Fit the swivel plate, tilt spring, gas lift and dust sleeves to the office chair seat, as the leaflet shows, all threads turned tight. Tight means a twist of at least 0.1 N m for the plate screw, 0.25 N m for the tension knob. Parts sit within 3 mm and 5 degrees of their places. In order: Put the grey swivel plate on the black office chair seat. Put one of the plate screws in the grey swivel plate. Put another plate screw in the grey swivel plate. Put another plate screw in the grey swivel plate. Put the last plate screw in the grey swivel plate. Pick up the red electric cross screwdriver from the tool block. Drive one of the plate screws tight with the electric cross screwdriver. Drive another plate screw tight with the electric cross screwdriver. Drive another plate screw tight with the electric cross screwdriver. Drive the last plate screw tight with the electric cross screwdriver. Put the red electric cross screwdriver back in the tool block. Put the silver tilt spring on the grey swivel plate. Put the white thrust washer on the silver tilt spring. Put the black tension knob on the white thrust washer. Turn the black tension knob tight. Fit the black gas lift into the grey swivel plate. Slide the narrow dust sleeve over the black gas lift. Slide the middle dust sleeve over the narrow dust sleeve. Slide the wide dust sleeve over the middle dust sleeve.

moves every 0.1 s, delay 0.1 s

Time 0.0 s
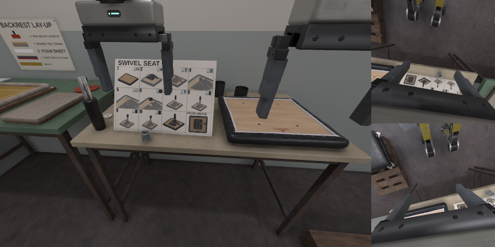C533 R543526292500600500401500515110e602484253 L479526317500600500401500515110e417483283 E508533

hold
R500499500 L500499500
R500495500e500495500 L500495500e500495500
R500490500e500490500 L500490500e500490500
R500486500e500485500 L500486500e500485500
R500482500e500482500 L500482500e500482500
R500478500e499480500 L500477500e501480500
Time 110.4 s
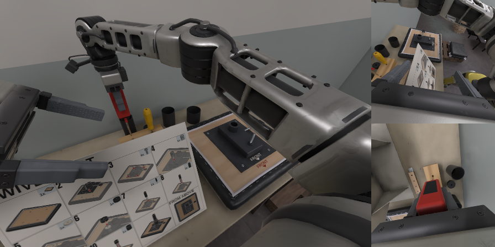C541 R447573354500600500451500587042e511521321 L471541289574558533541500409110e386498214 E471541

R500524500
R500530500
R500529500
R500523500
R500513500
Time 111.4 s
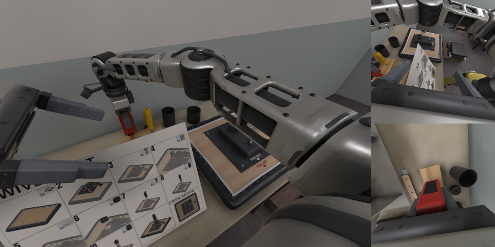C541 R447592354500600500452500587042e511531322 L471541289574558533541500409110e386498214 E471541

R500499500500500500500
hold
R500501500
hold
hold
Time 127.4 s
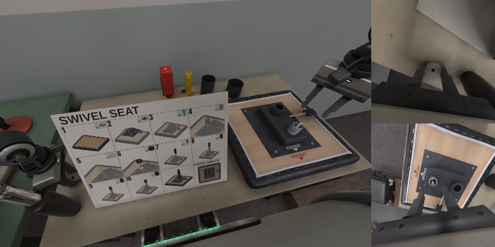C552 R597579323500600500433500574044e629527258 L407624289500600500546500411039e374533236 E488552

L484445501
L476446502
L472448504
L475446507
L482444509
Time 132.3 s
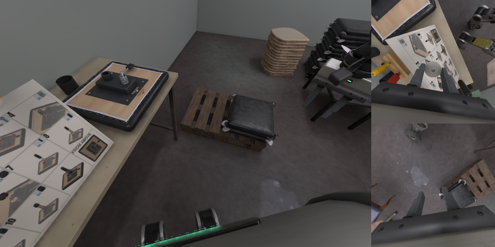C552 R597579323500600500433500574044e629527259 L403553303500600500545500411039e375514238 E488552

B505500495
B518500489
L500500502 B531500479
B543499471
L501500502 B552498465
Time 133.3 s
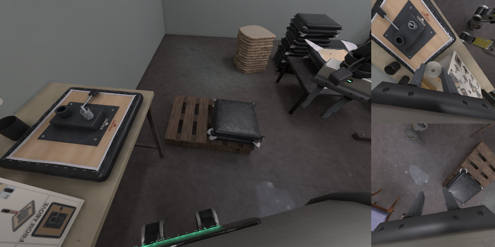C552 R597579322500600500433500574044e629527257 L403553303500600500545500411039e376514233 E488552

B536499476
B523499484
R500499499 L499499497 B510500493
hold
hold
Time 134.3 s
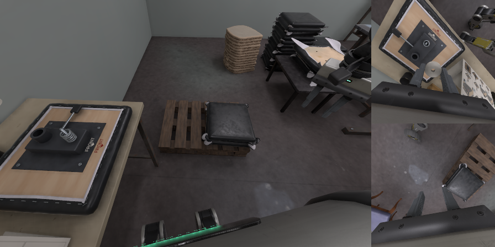C552 R597579323500600500433500574044e629527258 L403553303500600500545500411039e375514238 E488552

L503534514
L504544519
L504547521
L504547521501501500500
L503543518
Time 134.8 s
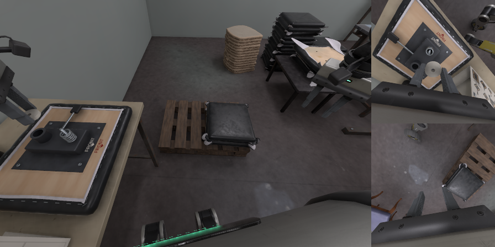C552 R597579323500600500433500574044e629527258 L404573312500600500545500411039e376518244 E488552

L502534511e504506513
L501524505
L500512502
hold
hold
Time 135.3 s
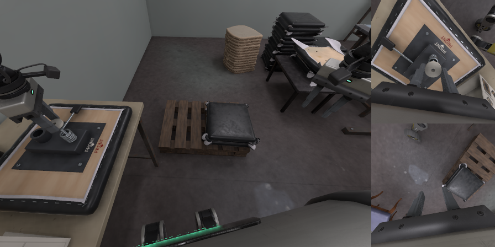C552 R597579323500600500433500574044e629527258 L405587316500600500545501411039e378522250 E488552

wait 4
L501499500
hold
hold
hold
L500511500
L499520500
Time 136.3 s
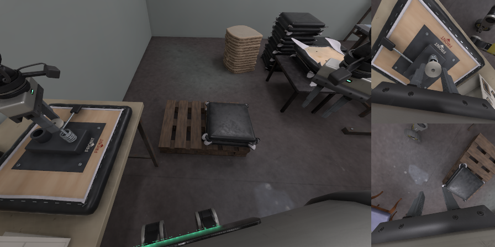C552 R597579323500600500433500574044e629527258 L405587316500600501545501411039e378522250 E488552

L499520500
L500515500
L500511500
L500508500
L500504500
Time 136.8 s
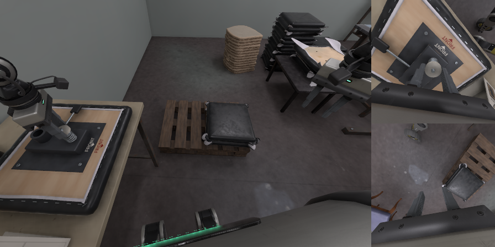C552 R597579323500600500433500574044e629527258 L405596316500600500545500411039e378525251 E488552

hold
hold
L500501500500500500515
hold
hold
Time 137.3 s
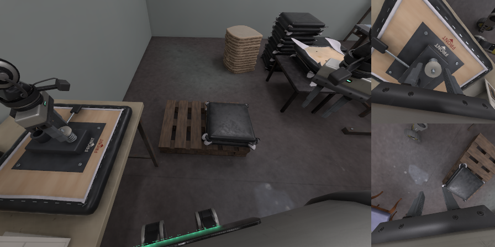C552 R597579323500600500433500574044e629527258 L405597316500600500545500411054e378525251 E488552

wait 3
E507498
E527492
E557484
E590475
E618467
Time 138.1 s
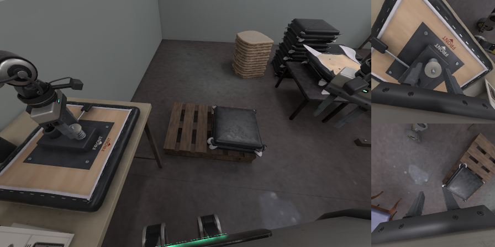C551 R605580312500600500441500580044e631528245 L414597325500600501536501407054e380526263 E494551

E638462
E647460
E644460
E630464
E607470
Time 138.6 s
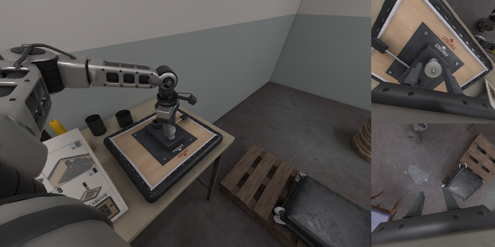C539 R633584222500600500508500600044e608532154 L498601357500600501465501406054e431530333 E535539

E575479
hold
hold
hold
hold
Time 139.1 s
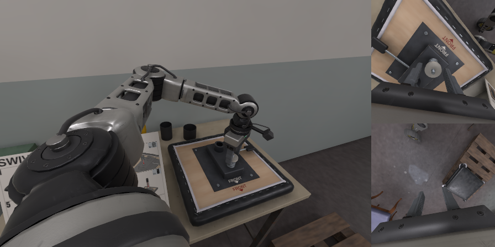C533 R620586170500600500547500588044e570534118 L548603348500600500431501427054e477532351 E558533

hold
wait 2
L500493500
L500485500
L500482500
L498483503499499500514
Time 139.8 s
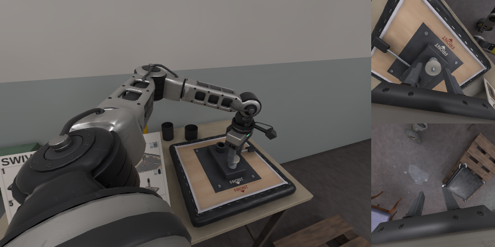C533 R619586170500600500547500588044e570534117 L548600348500600500431501428054e478531351 E558533

L489483518499496500500
L478483536500492500500
L472482545500490500500
L470480548500489501500
L469480549500489501500e481495497
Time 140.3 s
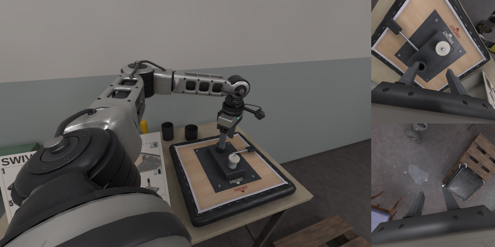C533 R619586170500600500547500588044e570534117 L541591361501600500439500421068e469530351 E558533

L468481549501488500500
L466483547501488500500
L463486546500488500500
L458490543500488501500
L454495539500487501500
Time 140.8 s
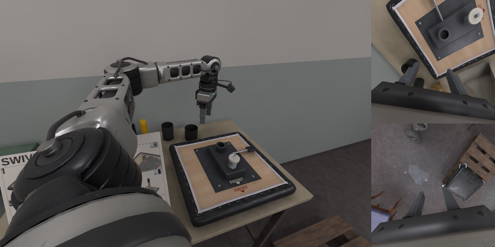C533 R619586170500600500547500588044e570534117 L522581387501600500458500409068e460529350 E558533

L450500534501487500500
L447505529501487500500
L444509523501487501500
L444513517500488501500
L443517513500488500500
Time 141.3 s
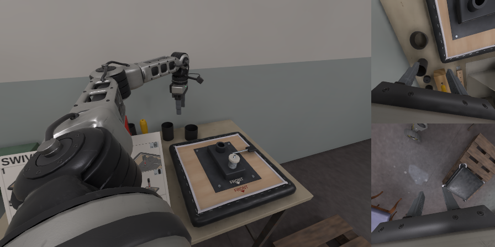C533 R619586170500600500547500588044e570534117 L494581405500600500482500402068e451532347 E558533

L443519510501489500500
L443520509501489500500
L444521508500489500500
L449529507500488501500
L458538506500487501500
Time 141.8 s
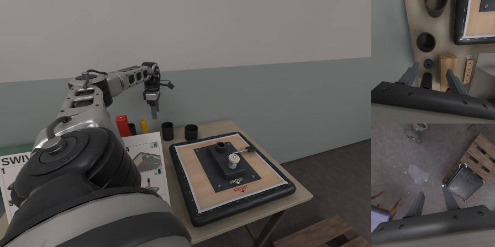C533 R619586170500600500547500588044e570534117 L463592411501600500503500400068e440536343 E558533

L473548504500487500500
L488553503500489500500
L496545502501491500500
L500532501501494500500
L500517499500497500500
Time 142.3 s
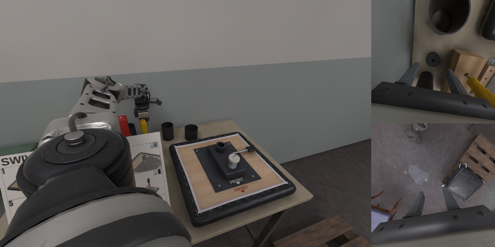C533 R619586170500600500547500588044e570534117 L449617413500600500525500403068e445539345 E558533

L500505500500499500500
L500500500
hold
hold
L501506500500492500500
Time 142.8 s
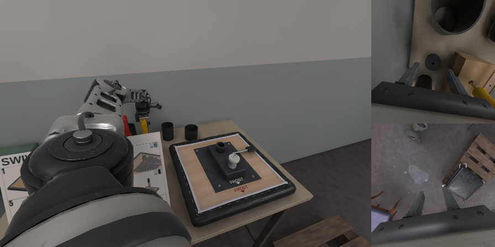C533 R619586170500600500547500588044e570534117 L450621413500600500528500404068e447540346 E558533

L501514500500485500500
L500520501500486500500
L500523501500490500500
L501521500500495500500
L501517500
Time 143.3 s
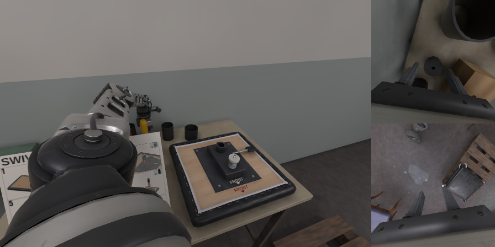C533 R619586170500600500547500588044e570534117 L450629413500600500546500411068e452545347 E558533

L500509500
L500503500
hold
L500500500500500500460
L500500500500500500460
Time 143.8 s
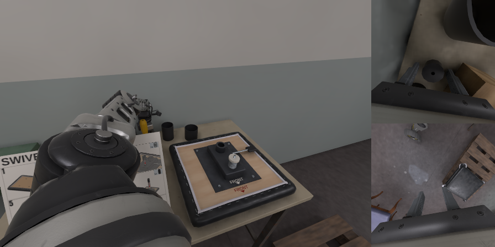C533 R619586170500600500547500588044e570534117 L450634413500600500547500412068e455549348 E558533

L500500500500500500460
L500500500500500500490
L500500500500500500490
L500500500500500500490
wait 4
L500480500500494500500
L501459499500488500500
L503447497500484500500
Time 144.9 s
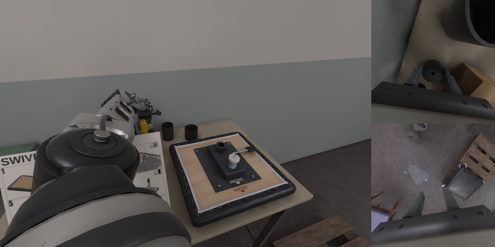C533 R619586170500600500547500588044e570534117 L450631413500600500550500414048e453546347 E558533

L508446494500481500500
L519451487499478500500
L531457479499478500500
L541464474500479500500
L545469471500479500500
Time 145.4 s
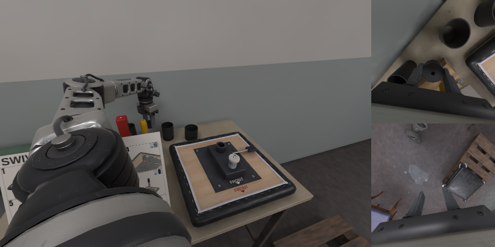C533 R619586170500600500547500588044e570534117 L458603408500600500578500437048e435537340 E558533

L547473469499479500500
L548474468499480500500
L549475468499480500500
L549477468498480499500
L550480467498480499500
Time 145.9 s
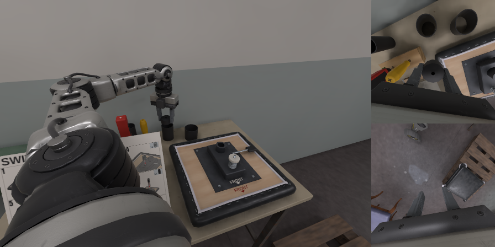C533 R619586170500600500547500588044e570534117 L483588391499600502596501472048e433536339 E558533

L551482466499479500500
L551485466499479500500
L551488466499479500500
L551491466499479500500
L551493467500480500500
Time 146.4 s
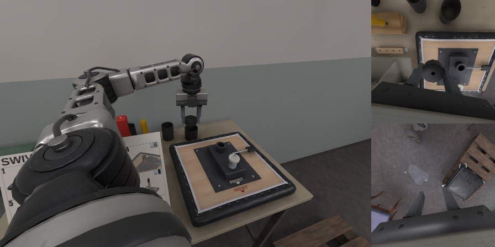C533 R619586170500600500547500588044e570534117 L511578373500600500599500511048e445534345 E558533

L551495466500480500500e538491511
L551495466500479499500
L551497467500479499500
L549504468499478499500
L535522477499478500500
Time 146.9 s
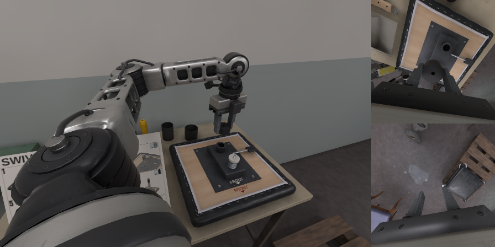C533 R619586170500600500547500588044e570534117 L539576354500600501588500548048e467530351 E558533

L517540488500480500500
L505541496500486499500
L501530500500493499500
L500516501
hold
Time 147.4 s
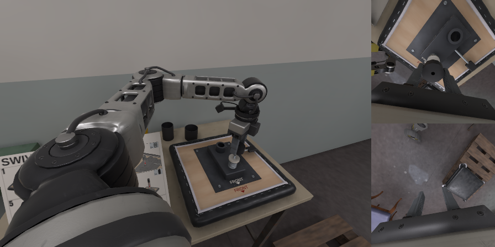C533 R619586170500600500547500588044e570534117 L549592347500600500570500572048e477535351 E558533

hold
L499500500
L499501500e499497499
L499508501e500500500
L499515501e500503500
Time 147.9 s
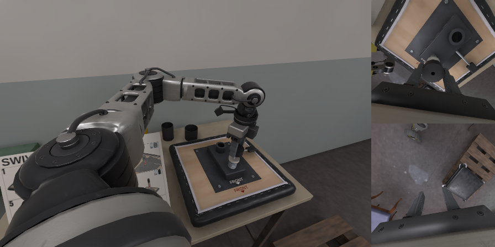C533 R619586170500600500547500588044e570534117 L549594347500600500569500572048e477535352 E558533

L499516501
L500511500
L500505500
hold
hold
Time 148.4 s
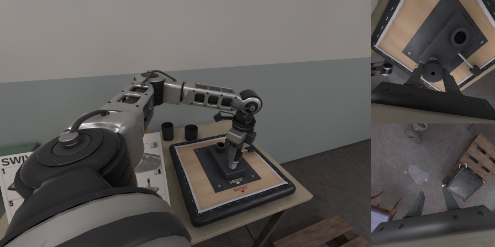C533 R619586170500600500547500588044e570534117 L548600348500600500569500572048e477536352 E558533

L499500500500522500500
L499500500500544500500
L499500500500552500500
L499500500500553500500
L499500500500553500500
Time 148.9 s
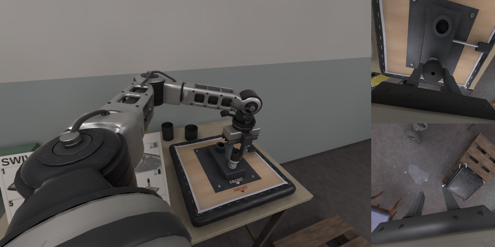C533 R619586170500600500547500588044e570534117 L548600348500600500598500518048e477537352 E558533

L499500500500553500500e500496501
L499500500500553500500
L499500500500553500500
L499500500500554500500
L498500500500554500500
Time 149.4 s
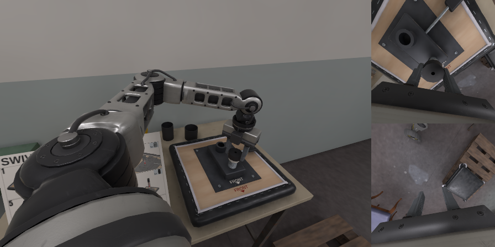C533 R619586170500600500547500588044e570534117 L549599348500600500568500427048e477536352 E558533

L498500500500553500500
L498500501500553500500
L498500501500553500500e499496501
L498500501500553500500
L498500501500553500500
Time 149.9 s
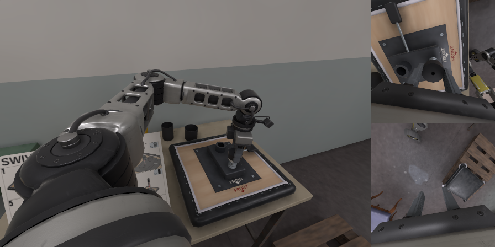C533 R619586170500600500547500588044e570534117 L549600348500600500474500403048e477536352 E558533

L498500501500553500500
L498500501500553500500
L498500501500553500500
L498500501500553500500
L499500502500553500500e500497501
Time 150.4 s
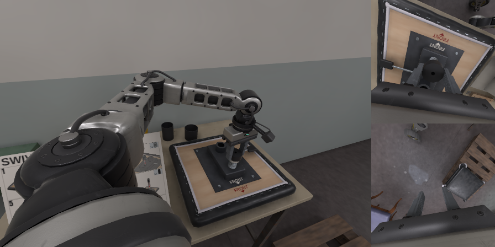C533 R619586170500600500547500588044e570534117 L548600347500600500405500470048e477536352 E558533

L499500502500553500500
L499500502500553500500
L499499502500553500500
L499499502500553500500
L499499501500553500500
